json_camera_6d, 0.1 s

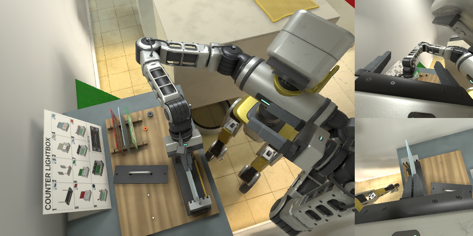R 34 159 711, 17 86 49, -96 25 -10, 2. L 186 -4 463, -72 -58 39, 62 -28 73, 110. Base. Camera 1845, -3 -46 -89
{"right": {"position": [0.034, 0.159, 0.711], "rotation": [0.207, 0.452, -0.868, -0.964, 0.246, -0.102], "gripper": 0.002}, "left": {"position": [0.186, -0.004, 0.463], "rotation": [0.311, -0.766, -0.562, 0.623, -0.282, 0.729], "gripper": 0.110}, "base": [0.000, 0.000, 0.000]}

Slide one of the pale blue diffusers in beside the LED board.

{"right": {"position": [0.033, 0.160, 0.713], "rotation": [0.214, 0.467, -0.858, -0.961, 0.256, -0.100], "gripper": 0.000}, "left": {"position": [0.186, -0.004, 0.464], "rotation": [0.311, -0.766, -0.562, 0.623, -0.282, 0.729], "gripper": 0.110}, "base": [0.000, 0.000, 0.000]}
